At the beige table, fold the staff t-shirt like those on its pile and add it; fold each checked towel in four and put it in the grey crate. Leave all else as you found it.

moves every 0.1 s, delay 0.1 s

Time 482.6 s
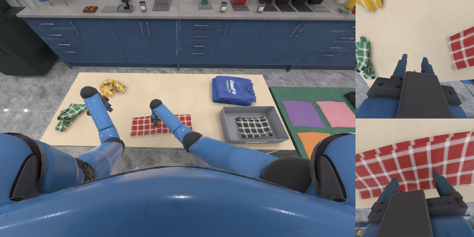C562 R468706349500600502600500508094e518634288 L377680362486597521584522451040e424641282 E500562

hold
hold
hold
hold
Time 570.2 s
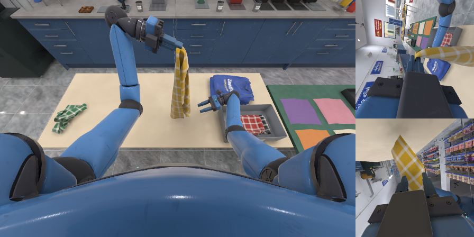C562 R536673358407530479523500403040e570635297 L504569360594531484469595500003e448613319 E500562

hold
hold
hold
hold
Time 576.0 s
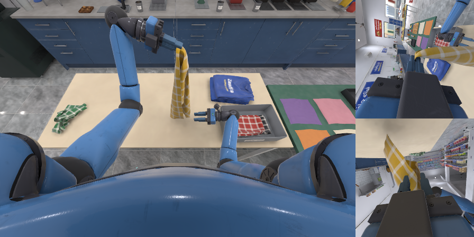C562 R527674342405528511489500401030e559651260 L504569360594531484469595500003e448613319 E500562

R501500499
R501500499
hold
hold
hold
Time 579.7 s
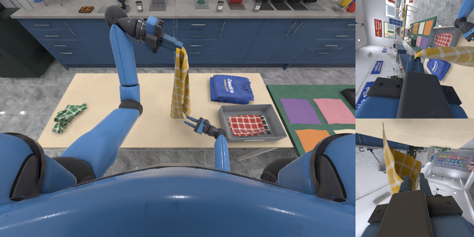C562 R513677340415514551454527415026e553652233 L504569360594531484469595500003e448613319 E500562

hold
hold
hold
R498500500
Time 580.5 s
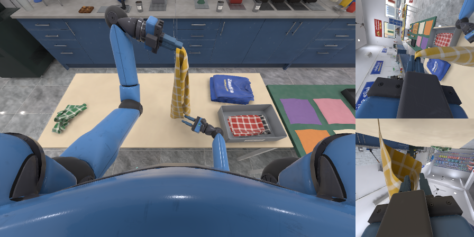C562 R508677342415514551454527415026e553652234 L504569360594531484469595500003e448613319 E500562

R489498504
hold
hold
hold
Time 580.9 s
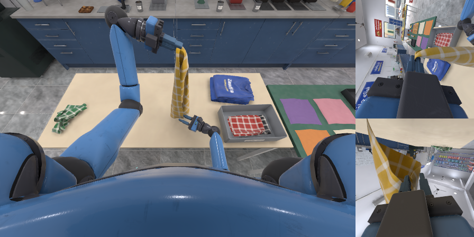C562 R505677343415514551454527415026e554652235 L504569360594531484469595500003e448613319 E500562

R500500500
hold
hold
hold
hold
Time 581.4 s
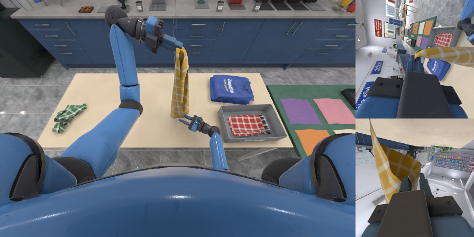C562 R505677343415514551454527415026e554652235 L504569360594531484469595500003e448613319 E500562

R500499500500500500474
hold
hold
hold
hold
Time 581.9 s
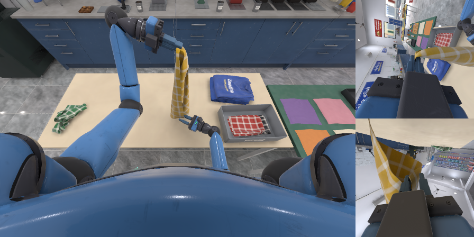C562 R505676344415514551454527415018e554652235 L504569360594531484469595500003e448613319 E500562

R500500499
hold
hold
hold
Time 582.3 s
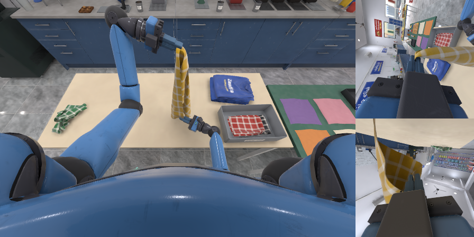C562 R505677343415514550454527415006e554652235 L504569360594531484469595500003e448613319 E500562

hold
hold
hold
hold
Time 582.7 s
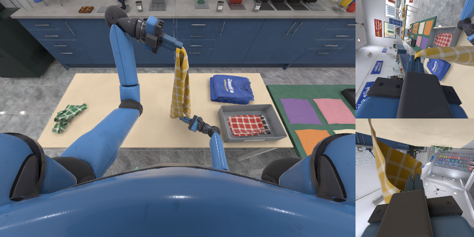C562 R505677343415514551454527415006e554652235 L504569360594531484469595500003e448613319 E500562

hold
hold
hold
hold
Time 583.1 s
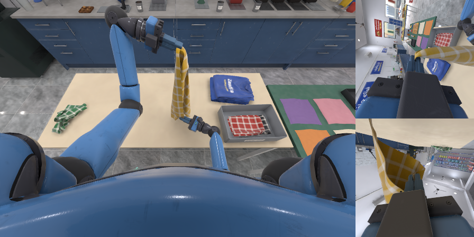C562 R505677343415514551454527415006e554652235 L504569360594531484469595500003e448613319 E500562

hold
hold
hold
hold
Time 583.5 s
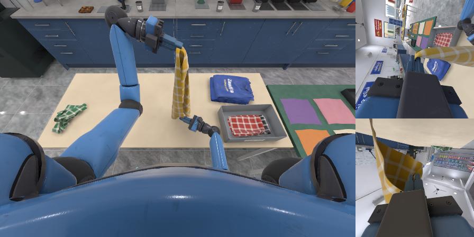C562 R505677343415514550454527415006e554652235 L504569360594531484469595500003e448613319 E500562

hold
hold
hold
hold
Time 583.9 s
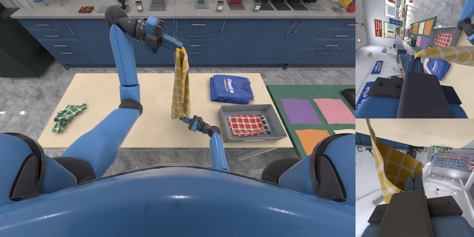C562 R505677343415514551454527415006e554652235 L504569360594531484469595500003e448613319 E500562

hold
hold
hold
hold
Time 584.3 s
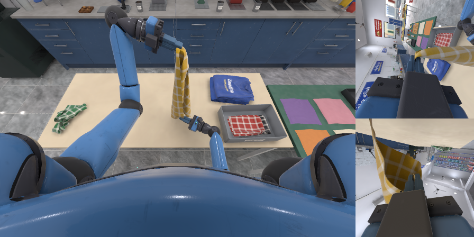C562 R505677343415514551454527415006e554652235 L504569360594531484469595500003e448613319 E500562

hold
hold
hold
hold
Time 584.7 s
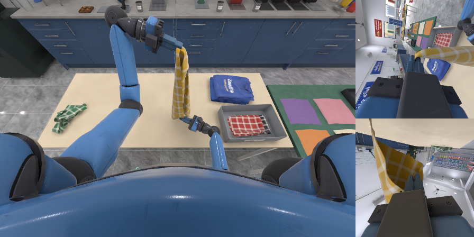C562 R505677343415514551454527415006e554652235 L504569360594531484469595500003e448613319 E500562

hold
hold
hold
hold
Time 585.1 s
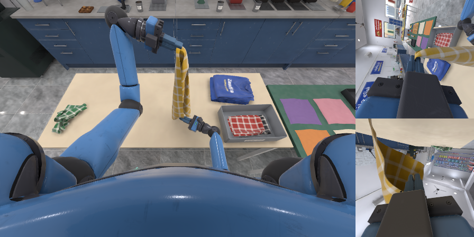C562 R505677343415514550454527415006e554652235 L504569360594531484469595500003e448613319 E500562

hold
hold
hold
hold
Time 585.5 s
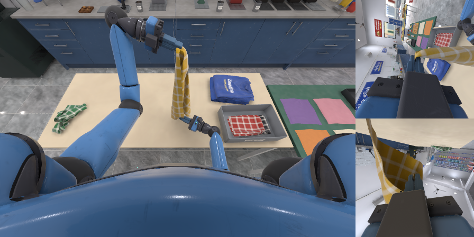C562 R505677343415514550454527415006e554652235 L504569360594531484469595500003e448613319 E500562

hold
hold
hold
hold
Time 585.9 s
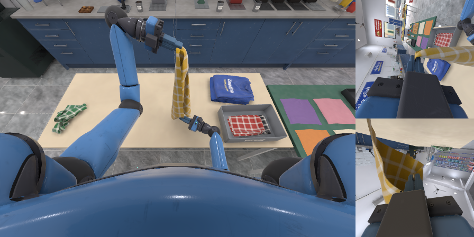C562 R505677343415514551454527415006e554652235 L504569360594531484469595500003e448613319 E500562

hold
hold
hold
hold
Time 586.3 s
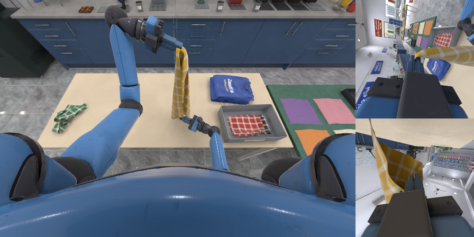C562 R505677343415514550454527415006e554652235 L504569360594531484469595500003e448613319 E500562

hold
hold
hold
hold
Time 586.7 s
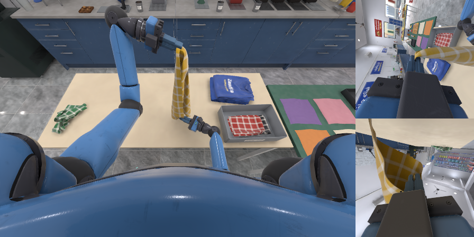C562 R505676343415514551454527415006e554652235 L504569360594531484469595500003e448613319 E500562

hold
hold
hold
hold
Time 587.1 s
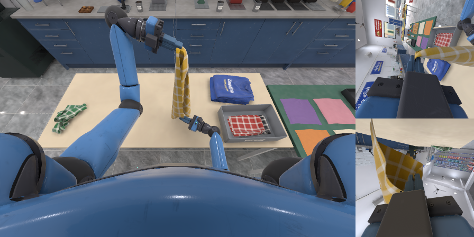C562 R505677343415514551454527415006e554652235 L504569360594531484469595500003e448613319 E500562

hold
hold
hold
hold
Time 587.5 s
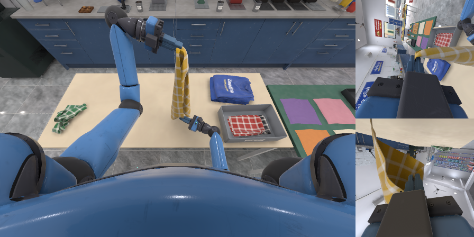C562 R505677343415514550454527415006e554652235 L504569360594531484469595500003e448613319 E500562

hold
hold
hold
hold
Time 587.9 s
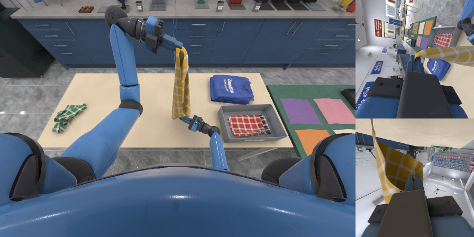C562 R505677343415514551454527415006e554652235 L504569360594531484469595500003e448613319 E500562

hold
hold
hold
hold
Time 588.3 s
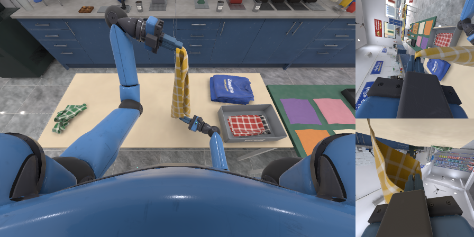C562 R505677343415514551454527415006e554652235 L504569360594531484469595500003e448613319 E500562

hold
hold
hold
hold
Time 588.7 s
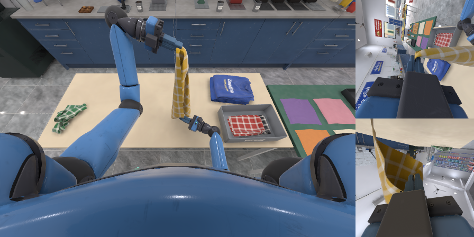C562 R505677343415514551454527415006e554652235 L504569360594531484469595500003e448613319 E500562

hold
hold
hold
hold
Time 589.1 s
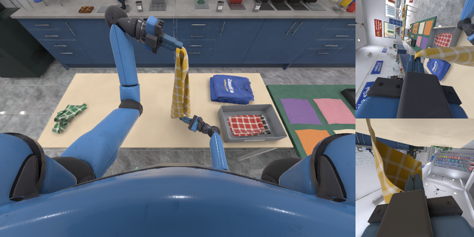C562 R505677343415514550454527415006e554652235 L504569360594531484469595500003e448613319 E500562

hold
hold
R502498500499499499500 L498500501500497500500
R505496500498498497500 L495500501500493500500
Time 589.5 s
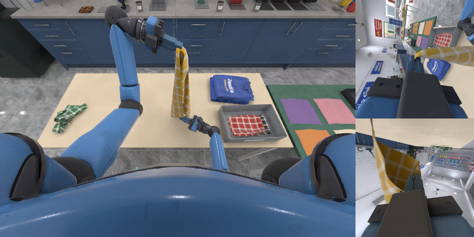C562 R505677343415514551454527415006e554652235 L504569360594531484469595500003e448613319 E500562

R508494500498498495500 L492500502500489500500
R510493499497497493500 L490500503500486500500
R511492498497497492500 L489500503501485500500
R512493499497497492500 L489501503500484500500
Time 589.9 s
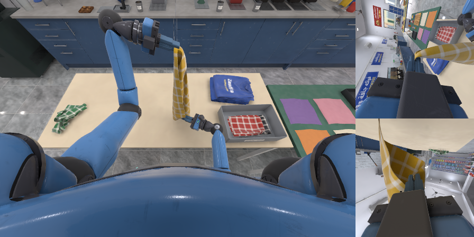C562 R508674343414522547459527413006e554652236 L501569361595531499469595495003e445617316 E500562

R511493499496496492500 L489501504500484500500
R511492499496496492500 L489500504500485500500
R511492499497496492500 L489500503500485500500
R511493499497497492500 L488501503500484500500
